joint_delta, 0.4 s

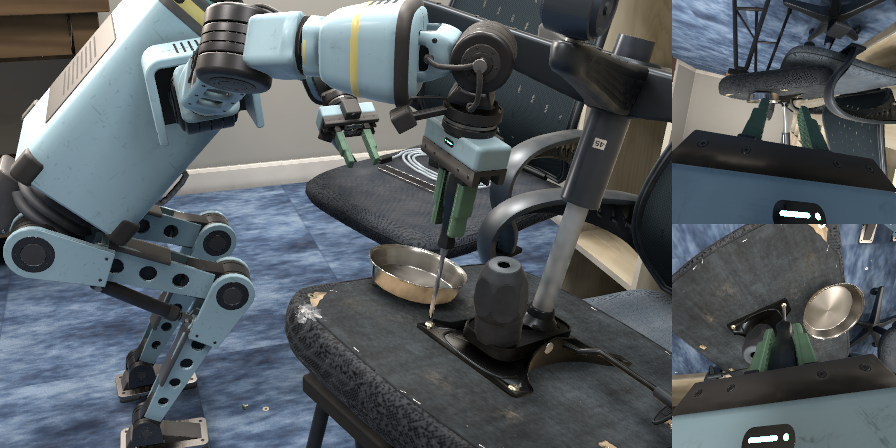R joints 51 119 -22 64 122 -97 -42, 362 -724 818, -9 5 -99, -16 99 7, 26. L joints 120 6 -84 111 57 -42 25, 419 -227 707, 4 -87 -50, 100 5 0, 40. Torso joints 121. Camera -22 -1484 1227, 27 86 -44, 96 -29 1

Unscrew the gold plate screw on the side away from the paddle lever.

R466543452505577544977474 L499500500500500500500500
